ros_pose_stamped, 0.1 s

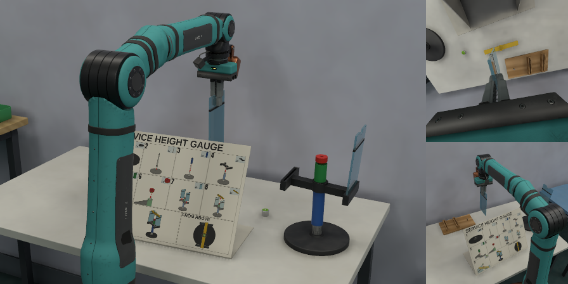R 675 -16 319, 0 1 -100, 4 100 1, 5. Camera -1015 -723 840, 87 37 -34, 39 -92 0
pose: {position: {x: 0.6751, y: -0.0160, z: 0.3188}, orientation: {x: 0.022, y: 1.000, z: 0.004, w: 0.002}}
gripper: {position: 0.0045}

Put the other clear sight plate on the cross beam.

pose: {position: {x: 0.6436, y: -0.0778, z: 0.3334}, orientation: {x: 0.022, y: 1.000, z: 0.000, w: 0.000}}
gripper: {position: 0.0000}
